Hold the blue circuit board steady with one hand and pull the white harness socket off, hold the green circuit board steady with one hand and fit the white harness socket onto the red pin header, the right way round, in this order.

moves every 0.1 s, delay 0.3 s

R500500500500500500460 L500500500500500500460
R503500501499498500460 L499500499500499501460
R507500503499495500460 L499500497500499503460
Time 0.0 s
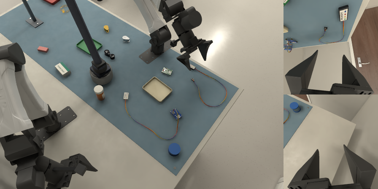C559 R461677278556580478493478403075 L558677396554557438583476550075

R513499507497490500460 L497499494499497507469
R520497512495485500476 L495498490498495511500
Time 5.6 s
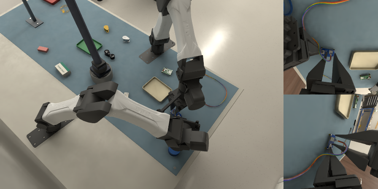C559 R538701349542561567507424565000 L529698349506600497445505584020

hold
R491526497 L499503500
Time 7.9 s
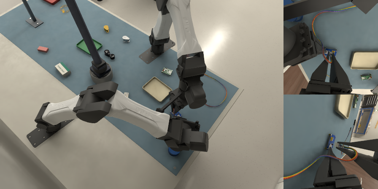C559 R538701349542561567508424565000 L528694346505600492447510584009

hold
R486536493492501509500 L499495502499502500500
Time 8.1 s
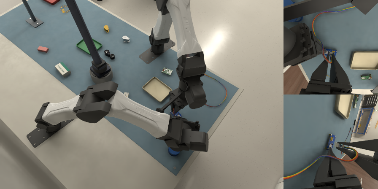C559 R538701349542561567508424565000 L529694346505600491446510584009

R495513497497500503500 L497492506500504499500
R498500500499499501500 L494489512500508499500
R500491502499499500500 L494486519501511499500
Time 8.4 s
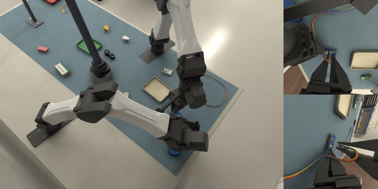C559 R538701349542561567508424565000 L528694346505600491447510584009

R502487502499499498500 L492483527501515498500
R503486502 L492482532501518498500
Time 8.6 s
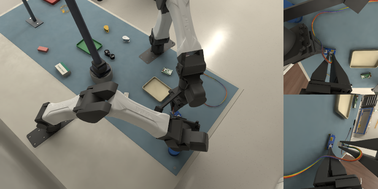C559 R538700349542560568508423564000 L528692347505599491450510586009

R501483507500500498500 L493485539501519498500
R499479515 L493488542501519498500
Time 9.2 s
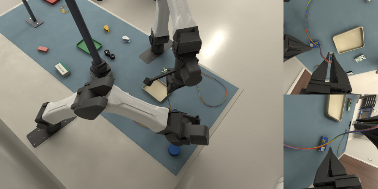C559 R537693354542560568508423563000 L524683366506599491481509598009

R492493547503501501500 L499508545501519497500
R492496547503501500500 L499511543501519497500
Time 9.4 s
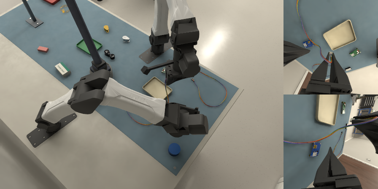C559 R537690361542559569508422561000 L523682375507599491494509599009

R493501548503501501500 L500514537500518497500
R495504548503501501500 L502516532500517498500
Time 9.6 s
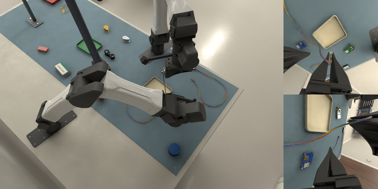C559 R535689370542558570509420560000 L523683384507599491507508599009

R497506543503501501500 L503516525500514498500
R499508535502500501500 L503515520501512498500
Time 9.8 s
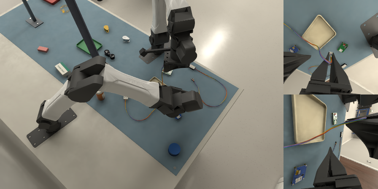C559 R534689379542556571510419558000 L523685393508599491520507598009

R499510526501500501500 L502512514500510498500
R498512520501500502500 L502510511500508499500
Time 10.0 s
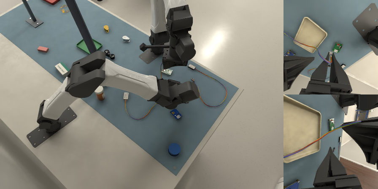C559 R533690389542555572512418556000 L523688398508599491530506595009

R498510513 L501508507500505499500
R499508508 L500506504500503500500
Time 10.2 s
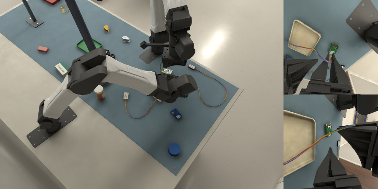C559 R533691395542554573512417555000 L524691402509599491538505592009

L500503502500502500500
hold
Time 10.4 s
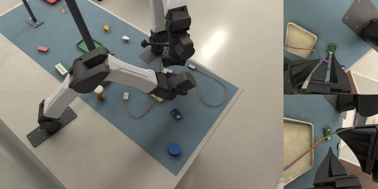C559 R533692399541554573512417554000 L524693404509599490542505590009

hold
R499504504501499501500 L500502500
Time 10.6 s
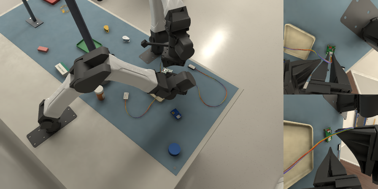C559 R533693400541554573513417554000 L524694405508599490544505590009

R498505508501497501500 L499503501501500501500
R498505513502495501500 L498504501502500502500
R499503515503494500500 L496505501502501502500
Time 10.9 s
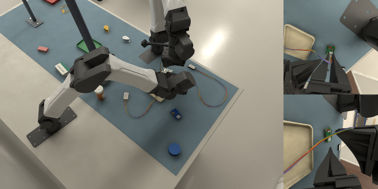C559 R533693400541554573513417554000 L524694405509599490544505589009

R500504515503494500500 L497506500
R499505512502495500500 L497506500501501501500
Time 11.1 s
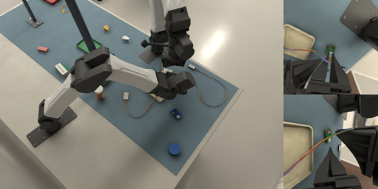C559 R533694401540554574512417554000 L524694405508599491544505590009

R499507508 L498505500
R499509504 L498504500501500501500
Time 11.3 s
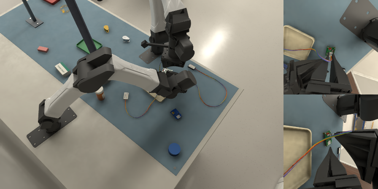C559 R532695404537552577510416553000 L523695405507599492545504589009

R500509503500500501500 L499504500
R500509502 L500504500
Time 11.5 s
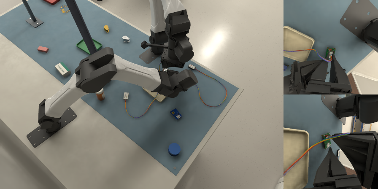C559 R532695406534551579508415552000 L523696405506599492545504589009

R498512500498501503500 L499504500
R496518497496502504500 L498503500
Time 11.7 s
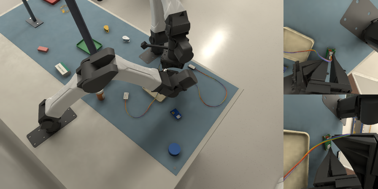C559 R532697407534551579508415552000 L523697405506600493545504589009

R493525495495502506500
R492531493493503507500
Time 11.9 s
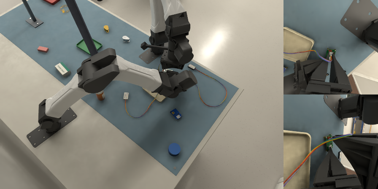C559 R532698407534551579509415551000 L523697405506600493545504589009

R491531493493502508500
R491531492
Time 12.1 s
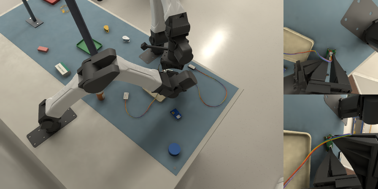C559 R532698407533551579509415552000 L523698405506600493545504589009

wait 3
R495518495496502504500 L499500500
R499506497499501501500 L500498500499499501500
R498500498500502499500 L500497500498499501500
R497495498501502497500 L501496499498499500500
